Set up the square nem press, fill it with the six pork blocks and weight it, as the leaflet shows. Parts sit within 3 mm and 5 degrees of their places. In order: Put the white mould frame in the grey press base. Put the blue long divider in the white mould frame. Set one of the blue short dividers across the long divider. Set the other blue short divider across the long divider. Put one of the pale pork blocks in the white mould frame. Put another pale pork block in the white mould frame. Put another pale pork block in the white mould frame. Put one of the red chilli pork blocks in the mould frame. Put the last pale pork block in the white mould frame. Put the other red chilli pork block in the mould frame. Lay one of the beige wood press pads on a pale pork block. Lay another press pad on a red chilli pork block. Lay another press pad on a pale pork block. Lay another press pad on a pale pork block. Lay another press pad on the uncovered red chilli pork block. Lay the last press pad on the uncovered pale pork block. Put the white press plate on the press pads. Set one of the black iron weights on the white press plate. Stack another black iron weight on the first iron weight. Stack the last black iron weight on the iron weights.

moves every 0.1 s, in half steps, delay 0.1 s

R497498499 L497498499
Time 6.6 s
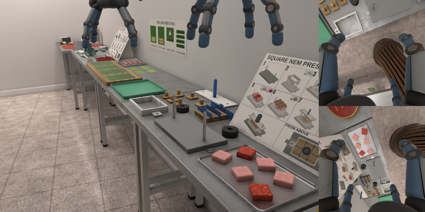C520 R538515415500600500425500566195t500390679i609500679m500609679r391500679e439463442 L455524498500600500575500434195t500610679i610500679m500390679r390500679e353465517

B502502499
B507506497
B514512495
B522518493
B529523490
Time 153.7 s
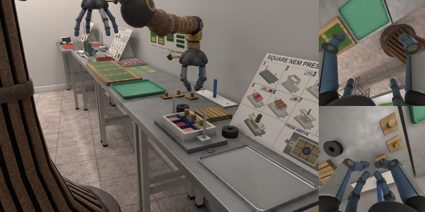C520 R536588567500600499574501567028t500476679i524500679m499524679r476499679e481498480 L418524609500600500564500423195t500610679i610500679m500390679r390500679e318471633

R502520523
R501516504
hold
hold
R499498498
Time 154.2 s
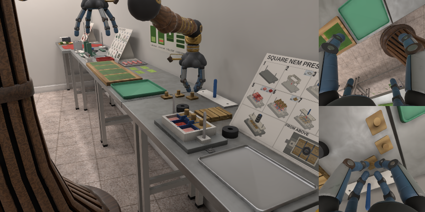C520 R536592574500600500574500567028t500476679i524500679m499524679r476499679e485495487 L417524609500600500564500423195t500610679i610500679m500390679r390500679e318471633

R499500498
R499510498500498500500
R501520497
R501522497
R499520496t500503500i497500500m501496500r503501500
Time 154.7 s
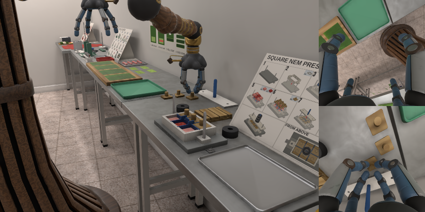C520 R536594575500600500573500568028t500476679i524500679m499524679r476499679e485494488 L417524609500600500564500423195t500610679i610500679m500390679r390500679e318471633

R499512496t500505500i495500500m501494500r505501500
R499506496t500505500i495500500
Rt500505500i494500500m500493499r505500500
Rt500505500i494500500m500493499r505500500
R499498498t500505500i494500500r505500500
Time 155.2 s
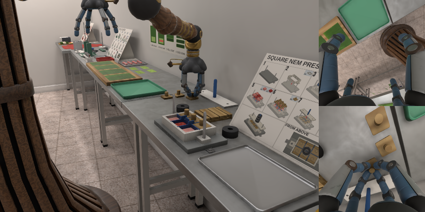C520 R536598574500600500573500568017t500481679i519500679m500518679r481500679e485494489 L417524609500600500564500423195t500610679i610500679m500390679r390500679e318471633

Rt500500499i499500499m500499499r506500499
Rt500504497i494500496m500493496r505500497
Rt500508495i489500493m500488493r510500494
R499496496r509500494
R498476494
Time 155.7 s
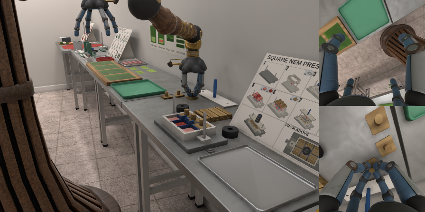C520 R536598574500600500573500568014t500483679i517500679m500516679r484500679e485494489 L417524609500600500564500423195t500610679i610500679m500390679r390500679e318471633

R497456486e505504477
R490448459i489500494
R481452430500502500500t500508495i487500493m500487493r511499494
R475452411t500509495i486500492m500486492r512499493
R474450403498502501500t500510495m500485492
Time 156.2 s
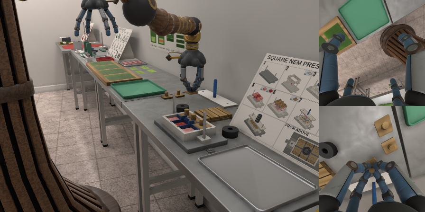C520 R534587567501600501574499568013t500483679i517500679m500516679r484500679e479500478 L418524609500600500564500423195t500610679i610500679m500390679r390500679e318471633

R471450402
R471450402498502501500
R471450402496504501500
R471450402
R471454400496502501500
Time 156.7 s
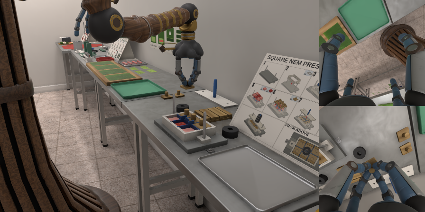C520 R526573541500600502575499566012t500484679i516500679m500515679r484500678e454510464 L417524609500600500564500423195t500610679i610500679m500390679r390500679e318471633

R471460396
R469468394496504499500
R470474392496504499500
R469484390
R469494390496502501500e425492527
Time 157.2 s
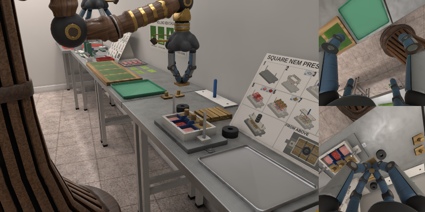C520 R518563514501600502576498565012t500483679i516500679m500515679r484500678e425513469 L417524609500600500564500423195t500610679i610500679m500390679r390500679e318471633

R470512392496504501500
R472530397
R477558417496502499500
R484580442497502499500
R491578469
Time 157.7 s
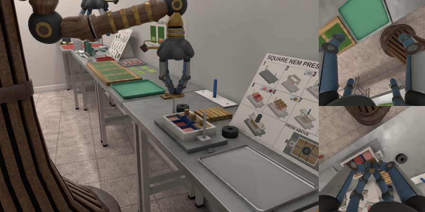C520 R510569487501600501578499563012t500483679i516500679m500515679r484500678e407510475 L417524609500600500564500423195t500610679i610500679m500390679r390500679e318471633

R498560488
R501532496
hold
R499500498
hold
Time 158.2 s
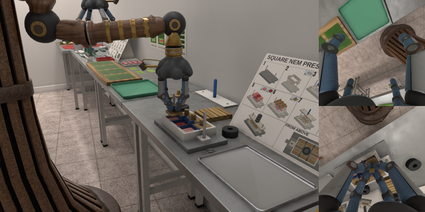C520 R509582484501600500578500563012t500483679i516500679m500515679r484500678e405509475 L418524609500600500564500423195t500610679i610500679m500390679r390500679e318471633

R499502498
R501510497e505500507
R501522497
R501526497
R499524498500500500500
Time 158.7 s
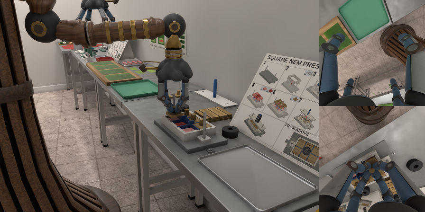C520 R509584484501600500578500562012t500483679i516500679m500515679r484500678e405509476 L417524609500600500564500423195t500610679i610500679m500390679r390500679e318471633

R499514498
R499506498
hold
hold
R499500498t500507496i490501495m500489494r509499495
R499502498t500503498i496500498m500496498r503500498
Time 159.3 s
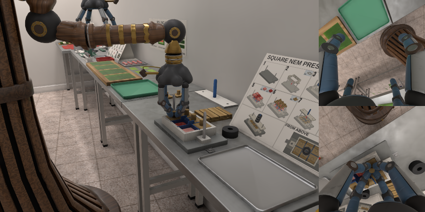C520 R509588484501600500578500562012t500483679i516500679m500515679r484500678e405509475 L417524609500600500564500423195t500610679i610500679m500390679r390500679e318471633

Rt500499500i501500500m500501500r499500500
Rt500499500i501500500m500501500r499500500
Rt500498500i502500500m500502500r498500500
Rt500498500i502500500m500502500
Rt500494500i506500500m500507500r495500500
Rt500495500i505500500r495500500
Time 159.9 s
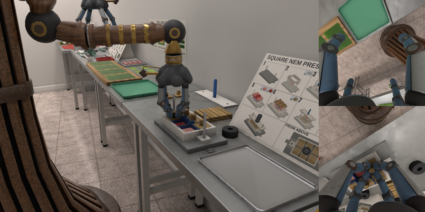C520 R509588484501600500578500562018t500481679i519500679m500518679r481500679e405509475 L417524609500600500564500423195t500610679i610500679m500390679r390500679e318471633

Rt500497500m500505500
hold
R499498498
R499476498
R500450500
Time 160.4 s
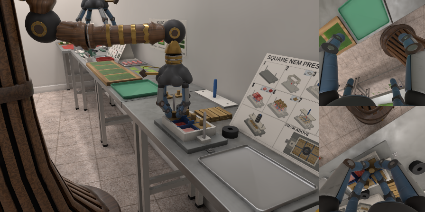C520 R509588484501600500578500562028t500476679i524500679m500524679r477500679e405509475 L417524609500600500564500423195t500610679i610500679m500390679r390500679e318471633

R500428511500498500500
R498416530501494502500
R496428561501488502500e516504498
R494454585499482503500
R493478600498482501500
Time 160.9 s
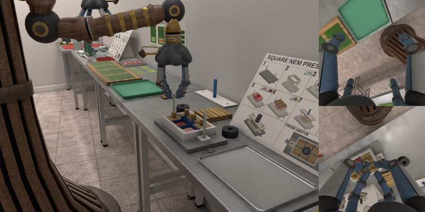C520 R509570491501600500575499566028t500476679i524500679m500524679r477500679e406510475 L417524609500600500564500423195t500610679i610500679m500390679r390500679e318471633

R493494606500482500500
R493506606503482501500
R493512605503484501500
R493518605503484501500
R493524605504484501500
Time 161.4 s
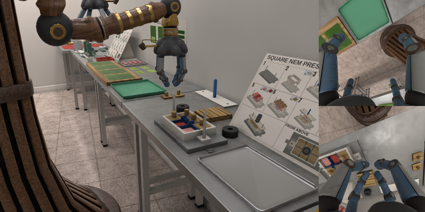C520 R507569520500600498563501577028t500476679i524500679m500524679r477500679e417512471 L417524609500600500564500423195t500610679i610500679m500390679r390500679e318471633

R493530605504484501500
R494534602503484501500
R493536600503484501500
R493536600504484501500e625482500
R493534598504484501500
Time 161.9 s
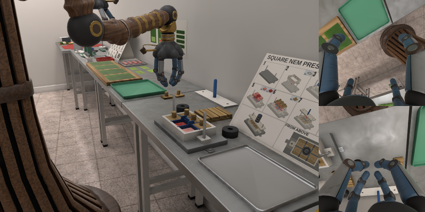C520 R506577549500600497551502586028t500476679i524500679m500524679r477500679e444512467 L417524609500600500564500423195t500610679i610500679m500390679r390500679e318471633

R496534595505484502500
R493532594505486502500
R495530587505486502500
R496532559
R497532529506496500500
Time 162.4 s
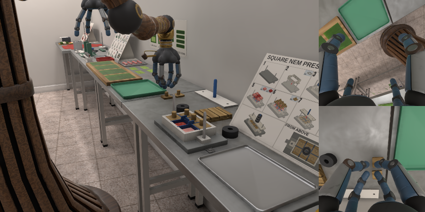C520 R504587575500600497538502592028t500476679i524500679m500524679r476500679e471503478 L418524609500600500564500423195t500610679i610500679m500390679r390500679e318471633

R499520509
hold
R501500496503500501500
hold
hold
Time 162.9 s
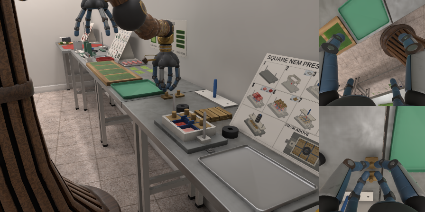C520 R504591579500600499536500593028t500476679i524500679m500524679r477500679e473502481 L417524609500600500564500423195t500610679i610500679m500390679r390500679e318471633

R499508498
R499520498
R501524496
R501520496t500503500i497500500m500497500r502500500
R501514496t500506500i494500500m500494500r505500500
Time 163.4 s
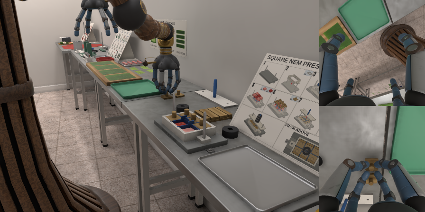C520 R504595579500600500536500593028t500476679i524500679m500524679r476500679e473502482 L417524609500600500564500423195t500610679i610500679m500390679r390500679e318471633

R499506498
R499502498t500506500i494500500m500494500r505500500
Rt500506500i494500500m500493500r505500500
Rt500506500i494500500r505500500
Rt500502499i497500499m500497499r501500500
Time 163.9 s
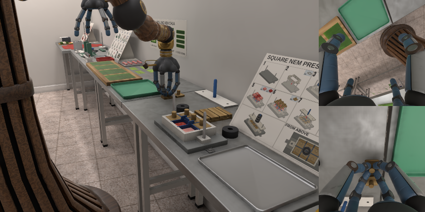C520 R504598579500600500536500593015t500483680i517500680m500518680r482500679e473502483 L417524609500600500564500423195t500610679i610500679m500390679r390500679e318471633

Rt500505496i493500495m500492495r506500496
Rt500509494i488500492m500487492r511500493
R499498498t500511494i485500491m500484490r514500492
R501480496
R500460489
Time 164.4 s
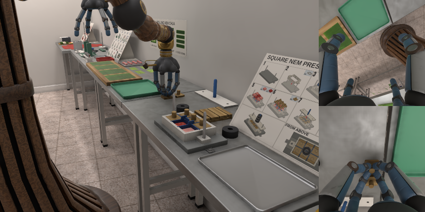C520 R504598579500600500536500593012t500484679i516500679m500516680r483500679e473502483 L418524609500600500564500423195t500610679i610500679m500390679r390500679e318471633

R501454468e492510467
R504458441m500485492e474520452
R509460418e443530446
R509458407
R510458403
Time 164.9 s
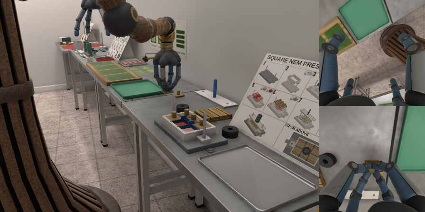C520 R505587568500600501536499593012t500485679i516500679m500517679r484500679e464507472 L418524609500600500564500423195t500610679i610500679m500390679r390500679e318471633

R508458404
R508458404
R509458401
R509458401
R509458401
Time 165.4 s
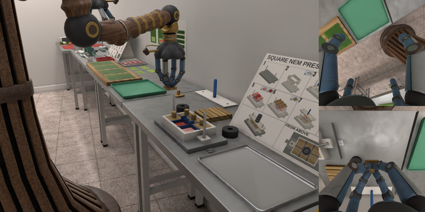C520 R508575543500600502536499593012t500485679i516500679m500517679r484500679e435513467 L417524609500600500564500423195t500610679i610500679m500390679r390500679e318471633

R509460401
R511466399
R511472399
R510476397
R511482394e474496509
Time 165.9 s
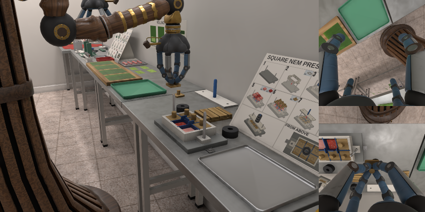C520 R510565516500600501536499593012t500485679i516500679m500517679r484500679e417512472 L417524609500600500564500423195t500610679i610500679m500390679r390500679e318471633

R510490392e480496509
R511496394e489498504
R511502394498498501500e494498500
R512516396e497500499
R510534403e497500499
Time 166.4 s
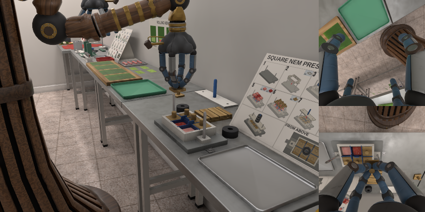C520 R513562488500600501536499593012t500485679i516500679m500517679r484500679e411511474 L417524609500600500564500423195t500610679i610500679m500390679r390500679e318471633

R507558425e498500501
R506576451
R502574476
R499554492
R497530499
